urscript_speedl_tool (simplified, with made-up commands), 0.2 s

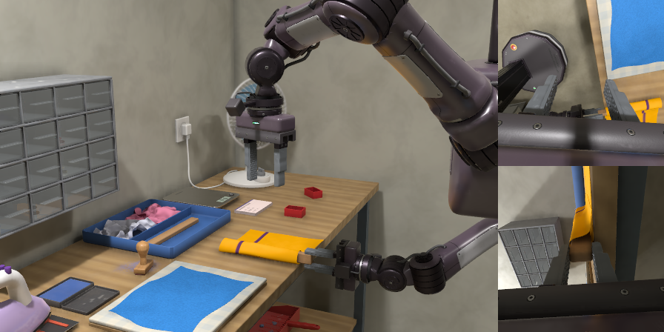R 147 567 1331, -90 0 44, 0 100 -1, 27. L 29 283 1059, 1 100 0, -73 1 68, 59. Base. Camera 1405, 0 24 97, 100 1 0

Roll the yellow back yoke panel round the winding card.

right: speedl(in_tool([-0.021, 0.001, 0.000, 0.03, 0.00, -0.02]), a=5)
right: rq_move(206)
left: speedl(in_tool([0.000, 0.000, 0.000, 0.00, 0.00, 0.00]), a=5)
left: rq_move(118)
set_base([0.000, 0.000, 0.00])
